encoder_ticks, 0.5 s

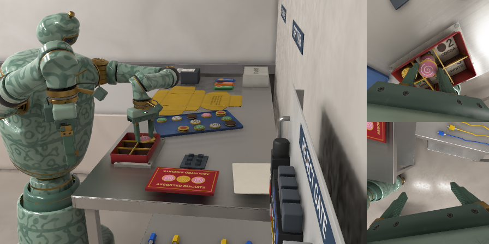R joints 128 31 -87 25 147 -150 10, 641 -438 269, 0 1 -100, 71 -70 -1, 110. L joints 100 29 -79 114 -134 123 17, 465 86 69, 0 0 -100, -42 -91 0, 46. Torso joints 181. Base. Camera 1315 -1042 651, -48 80 -35, 86 50 -3
3510,2405,1062,2336,3717,342,2159,110,3190,2375,1145,3339,519,3448,2240,46,181,0,0,2048

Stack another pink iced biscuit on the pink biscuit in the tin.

3510,2404,1062,2333,3717,342,2158,110,3159,2377,1131,3339,499,3419,2250,45,181,0,0,2048
